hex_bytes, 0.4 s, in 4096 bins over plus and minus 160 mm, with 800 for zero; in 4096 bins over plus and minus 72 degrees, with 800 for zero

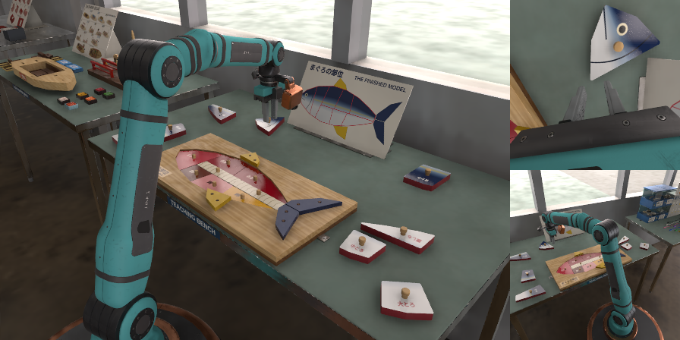R 36 592 1416, 0 100 -1, 69 0 73, 32. Base. Camera 663, -1 49 87, 100 3 0

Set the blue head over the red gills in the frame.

97F9A1825805804772B64800800800
